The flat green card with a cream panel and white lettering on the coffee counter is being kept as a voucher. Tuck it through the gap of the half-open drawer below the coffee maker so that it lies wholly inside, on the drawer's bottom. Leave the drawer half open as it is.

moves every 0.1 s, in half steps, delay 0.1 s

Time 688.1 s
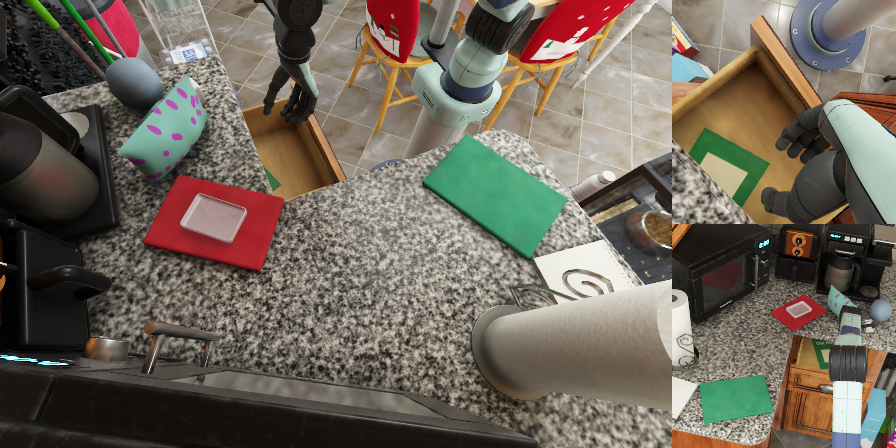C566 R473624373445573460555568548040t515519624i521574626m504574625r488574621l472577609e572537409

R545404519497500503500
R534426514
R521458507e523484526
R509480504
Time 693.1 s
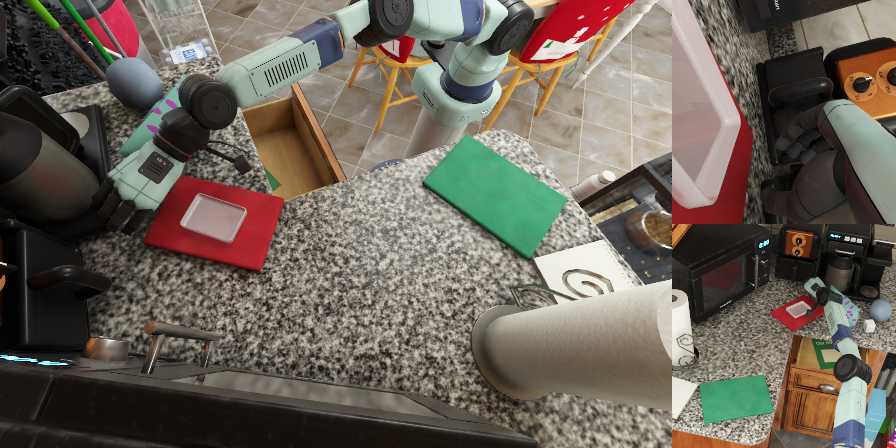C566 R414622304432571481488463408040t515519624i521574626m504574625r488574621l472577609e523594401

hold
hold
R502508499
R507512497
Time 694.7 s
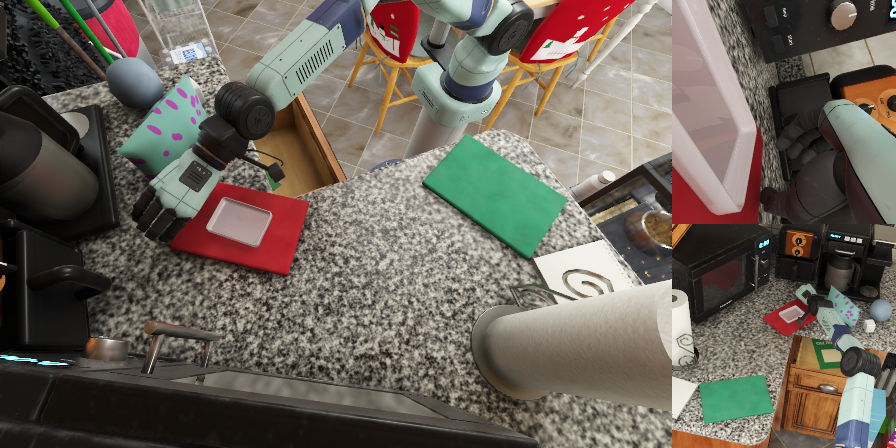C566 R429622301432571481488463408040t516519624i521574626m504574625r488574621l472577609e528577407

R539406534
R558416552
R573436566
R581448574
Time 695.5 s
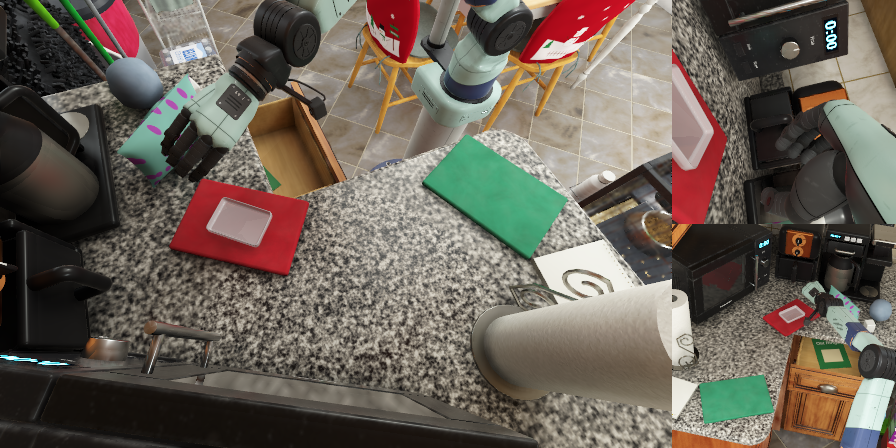C566 R449601319432571480488463408040t515519624i521574626m504574625r488574621l472577609e545549424

R573472566
R556480550
R534488529
hold
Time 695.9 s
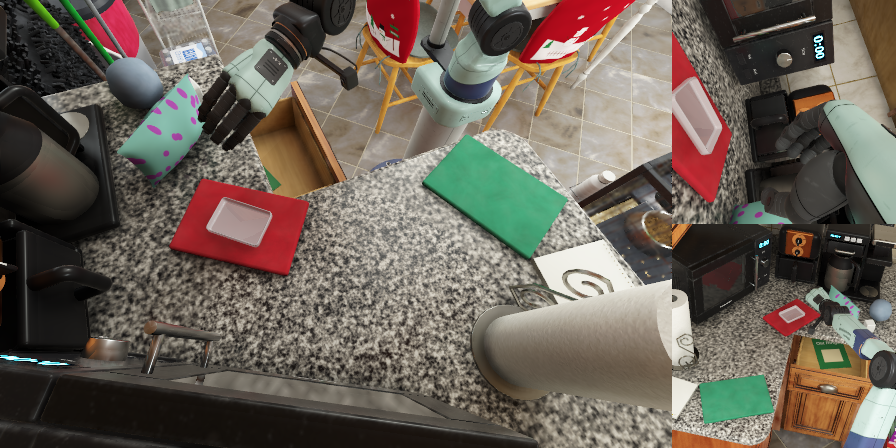C566 R462596330432571480488463408040t515519624i521574626m504574625r488574621l472577609e557538436

hold
hold
hold
hold
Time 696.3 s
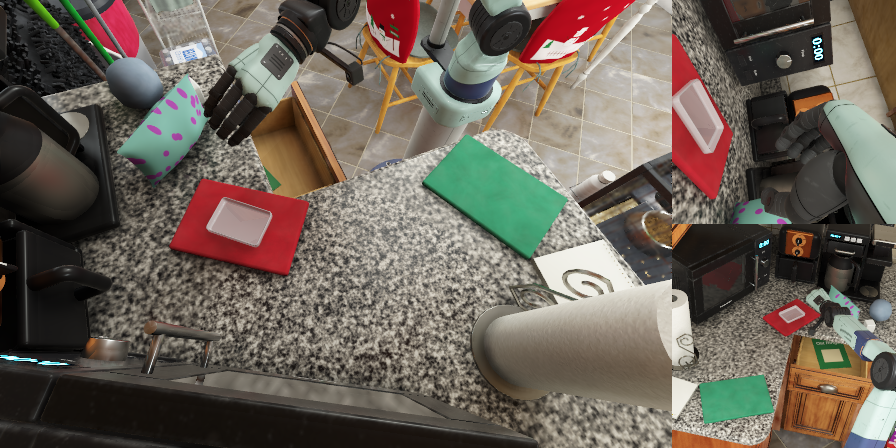C566 R462596331432571481488463408040t515519624i521574626m504574625r488574621l472577609e558538436

hold
hold
hold
hold
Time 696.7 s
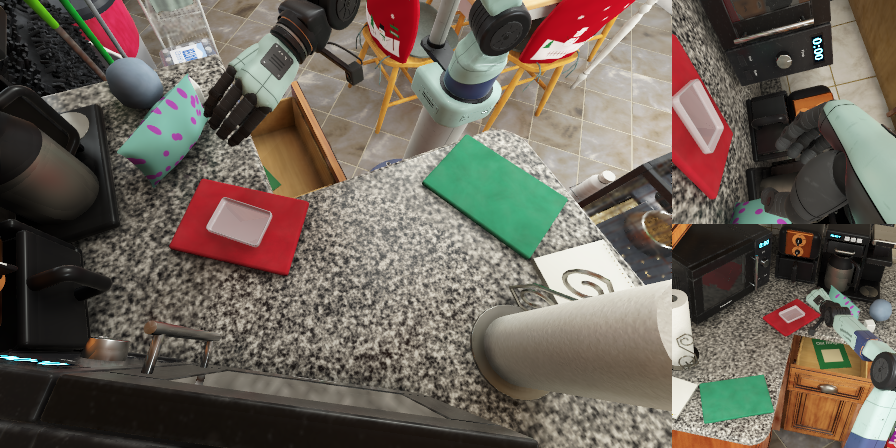C566 R462596331432571481488463408040t515519624i521574626m504574625r488574621l472577609e558538436

hold
hold
hold
hold
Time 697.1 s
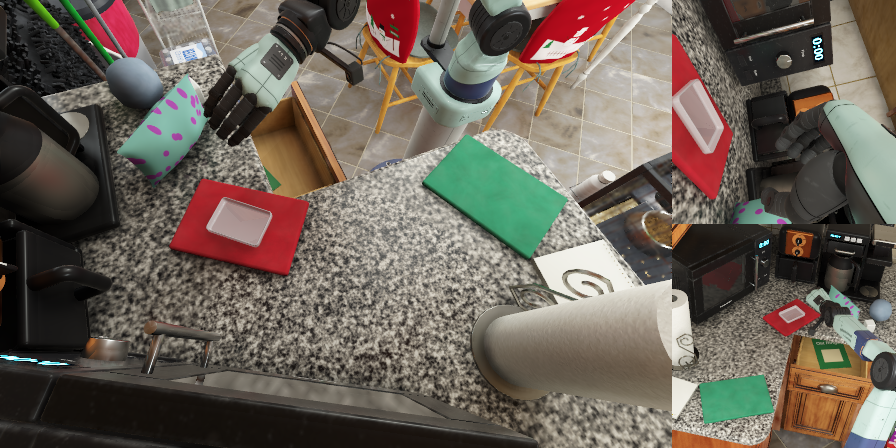C566 R462596331432571481488463408040t515519624i521574626m504574625r488574621l472577609e558538436

done
